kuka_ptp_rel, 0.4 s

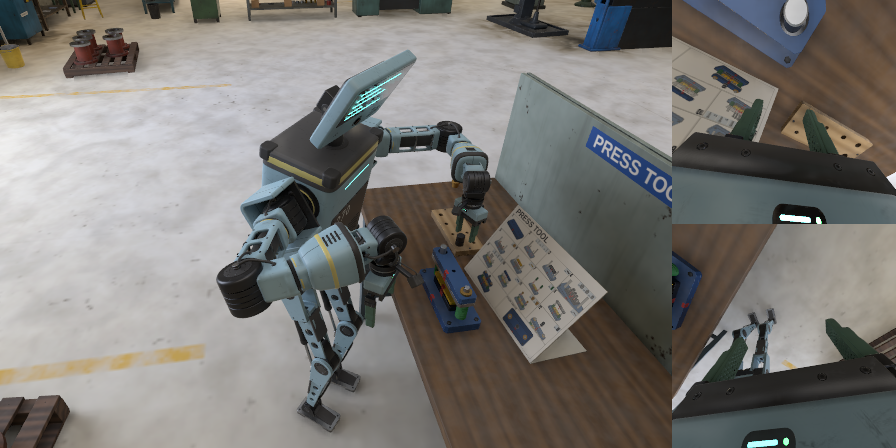R joints 131 73 -101 121 107 -100 49, 345 -350 314, 0 1 -100, 0 -100 -1, 110. L joints 97 47 -90 110 87 -88 -63, 433 217 168, 1 0 -100, -82 57 -1, 57. Torso joints 507. Base. Camera 582 -1029 1087, -37 71 -60, 89 46 0

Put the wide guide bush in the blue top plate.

L: PTP_REL {A1 -2.46, A2 14.84, A3 0.73, A4 4.52, A5 -1.45, A6 1.09, A7 -3.62}
